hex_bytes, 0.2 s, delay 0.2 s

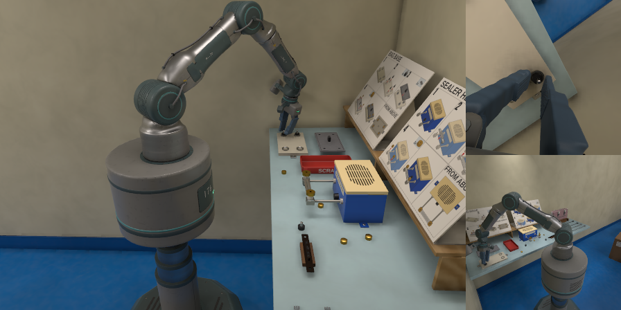R 200 600 1501, -16 97 21, -56 -26 79, 24. Base. Camera 644, -2 43 90, 100 5 0

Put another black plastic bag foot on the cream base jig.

96165A7398028536B4BB2800800800
